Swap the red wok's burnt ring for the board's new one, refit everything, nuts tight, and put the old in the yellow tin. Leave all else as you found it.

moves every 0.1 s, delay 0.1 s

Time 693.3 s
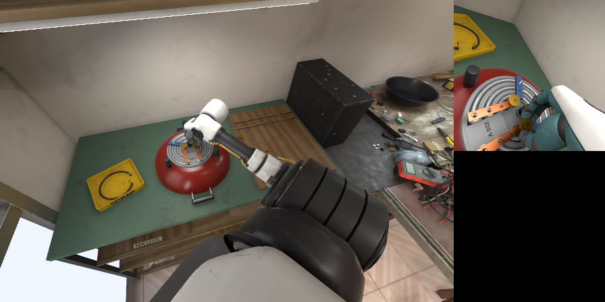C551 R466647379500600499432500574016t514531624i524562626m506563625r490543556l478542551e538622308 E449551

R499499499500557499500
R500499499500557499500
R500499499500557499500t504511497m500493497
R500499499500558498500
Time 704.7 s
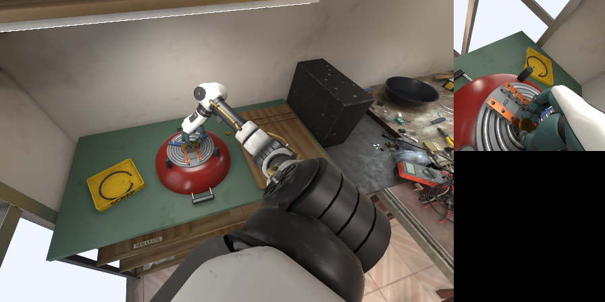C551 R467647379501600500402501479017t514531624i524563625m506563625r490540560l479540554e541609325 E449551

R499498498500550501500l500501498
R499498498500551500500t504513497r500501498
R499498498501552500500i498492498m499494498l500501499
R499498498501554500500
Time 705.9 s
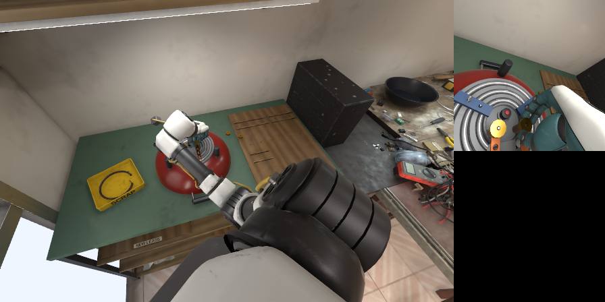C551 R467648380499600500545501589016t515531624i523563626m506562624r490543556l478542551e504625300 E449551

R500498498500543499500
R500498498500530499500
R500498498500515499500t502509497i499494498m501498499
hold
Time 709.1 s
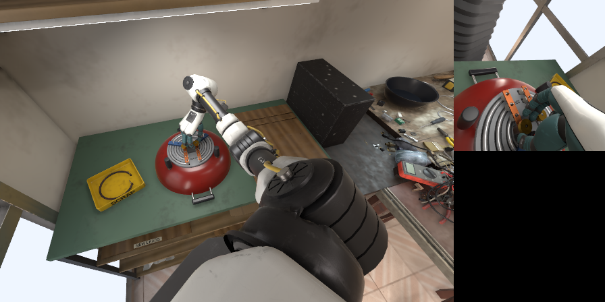C551 R467647379500600500439500421027t515526625i524568626m507568625r490540566l478539559e516603331 E449551

Rt500506500i500493499m500495500
R500498499500501500500i500494500
Rt500500499i500496500m500495500
R500499498500502500500t500502499i500501500m500498500
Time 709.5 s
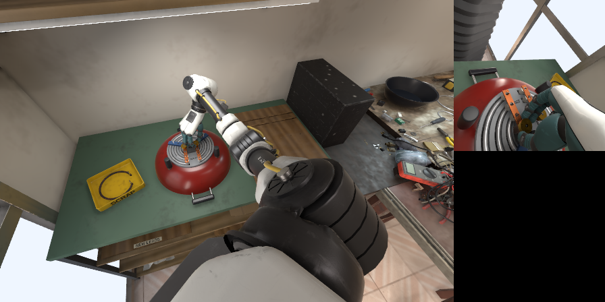C551 R467647379500600500438500421019t515528625i524562626m507564625r490540566l478539559e516603331 E449551

R500499498500503500500t501508498i500498499m500498499
R501498498500508500500t501514497i499496498m499497498r500500497l501500498
R501498498500515500500t501512497
R500498498501531500500i499496499m500496498r500500497l501501497
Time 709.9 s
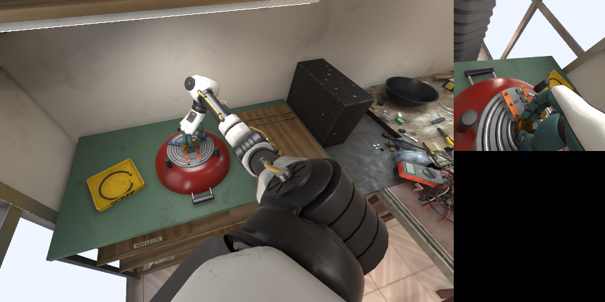C551 R467648379500600500430500429017t514530624i524562625m506564625r490540564l479539558e521605331 E449551

R500498498501545500500r500500497
R500498498500552500500m500496499r500500497l500500498
R500498498500552501500t502511497i499494498m500495498r500500497l500500498
R499498498500551501500t503513497i499493498m500493498r500500497l500500498
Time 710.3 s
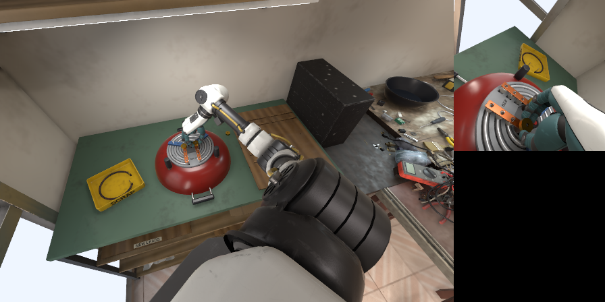C551 R467648379501600500402501479017t514531624i524562625m506564625r490540561l479540555e536608327 E449551

R499498498500551500500l500501498
R499498499500552500500r500501498l500501498
R499498499501553500500t504513496l500501498
R499498499501554500500l500501498
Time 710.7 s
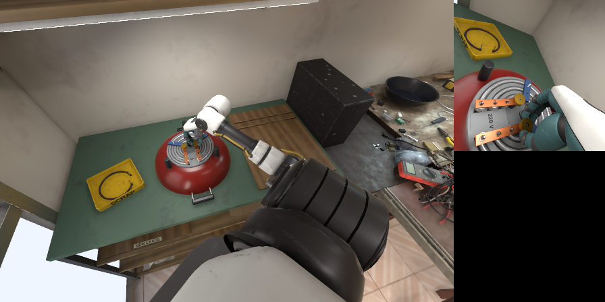C551 R466647379500600499416500555016t514531624i524562625m507564625r490541558l478541552e545616314 E449551

R500499499501556500500m499493497r499501499
R500498499500556499500
R500498499500556499500
R500498499500556498500i498492497r500502499
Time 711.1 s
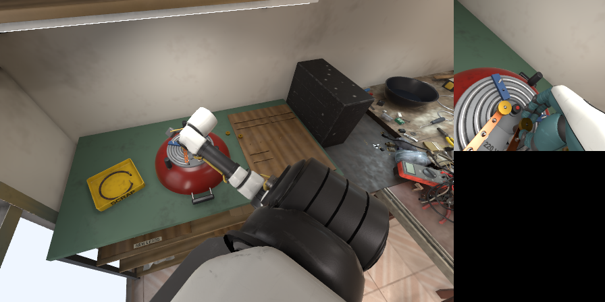C551 R467648379498600499478500598016t515532624i524562625m506563625r490541557l478542551e526627302 E449551

R500498499500557498500
R500498499500557498500
R500498499500556499500
R500498499500551499500
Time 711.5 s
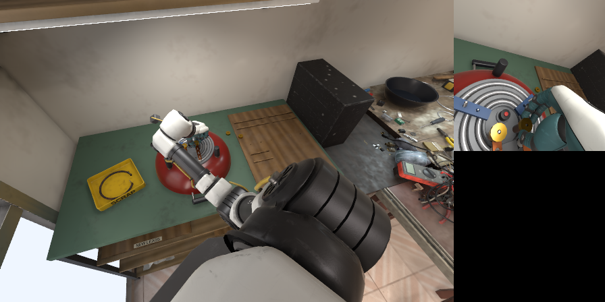C551 R467648380499600500554501584016t515531624i524562625m505562624r490543556l478542551e504625300 E449551

R500498498500543499500
R501498498500530499500t501511497i499494499m501496499
R501498498500514500500t501509498i499495499m501498499
hold
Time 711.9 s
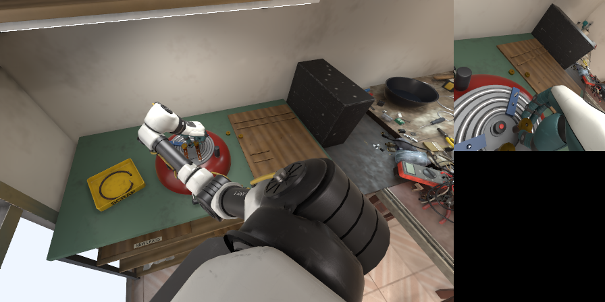C551 R467648379500600500585500553017t515531624i524562625m506562625r490543556l478542551e495619304 E449551

Rm500497499
Rt501511497i498494498m500496499
R500498498500499500500t501509498i499495499m500497499
R500497498500496500500t500503499i500498499m500499499
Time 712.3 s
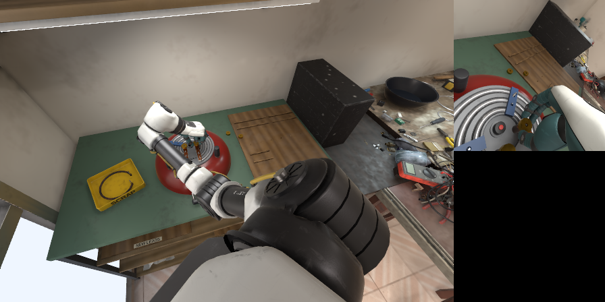C551 R467648379500600500585500553017t515530624i524562625m506562625r490543556l478542551e494619304 E449551

R500496498500489500500t500499500i500501500m500501500
R500496499500472500500t500497500i500503500m500503500
R500496499500455500500t500495500i500504500m500505500
R501496498500445500500
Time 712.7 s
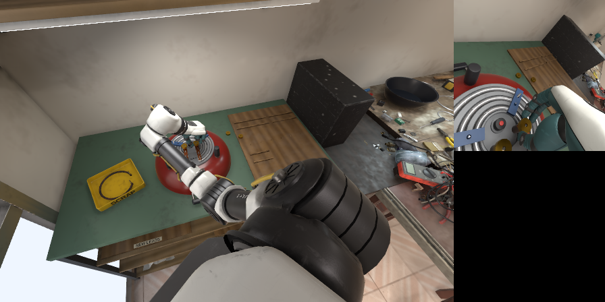C551 R467647379500600499561501579023t516527625i524565625m506566625r490543556l478542551e501623301 E449551

R501496498501443500500i500503500m500502500r500499502l500499501
R500496499501443501500r500498504l500498504
R499496500500444501500r500499503l501497504
R499497499500443500500t499500500r500499506l501499505
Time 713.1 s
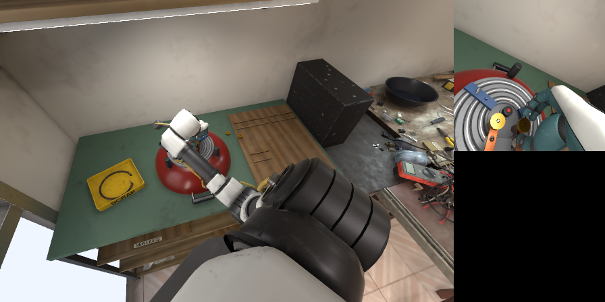C551 R467646380500600500486500599028t516525624i524568625m506568625r490541559l478539554e522627302 E449551

R499498499500443500500
R499498498500444501500r500499505l500500503
R500498498499446501500r500500502
R500499499499448501500i499500500r500500502l500500502
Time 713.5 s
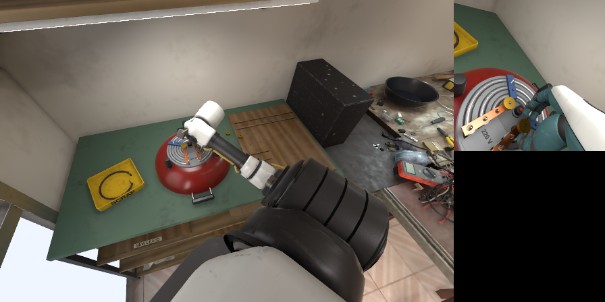C551 R467646379501600500420500561028t515525624i524568625m506568625r490540565l478539558e544617314 E449551

R500499500499449501500
R499499500499450501500
R499499500499451500500
R499500500499450500500
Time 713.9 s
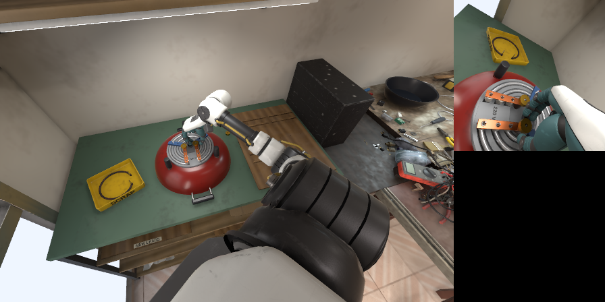C551 R467647379501600500400501495028t515525624i523568625m506568625r490540566l478539559e543609324 E449551

R499500499500448500500
R499500499500449501500
R499500499500455501500
R500499498499465500500
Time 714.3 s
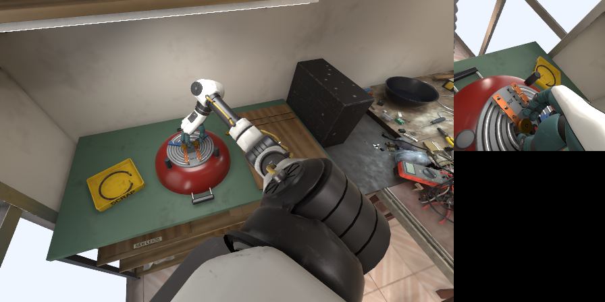C551 R467647379500600500426500433028t515525624i523568625m506568625r490540566l478539559e522605330 E449551

R500498498500481499500
R501498498500493499500
hold
hold
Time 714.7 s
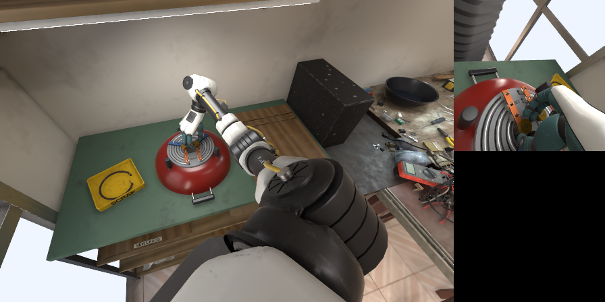C551 R467647379500600499439499421028t515525624i523568625m506568625r490540566l478539559e516603331 E449551

Rt500503500i500498500m500498500
R500499499501501500500t500506500i500495500m500496500
Rm500496500
Rt500501500i500495500m500496500
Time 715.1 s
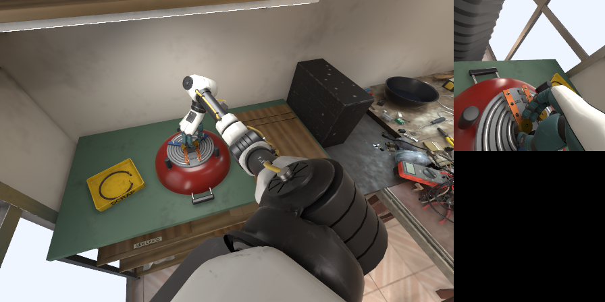C551 R467648379500600500438500421021t515528625i523564625m506564625r490540566l478539559e516603331 E449551

R500498498500502500500t500499500i500495500m500496501
R500498498500504500500t500503499i500499500m499500500
R500498498500508500500t501510498i500498499m500499499r500500499l501500499
R501498499500515500500t502516496i499496498m500496497r500500497l501500497
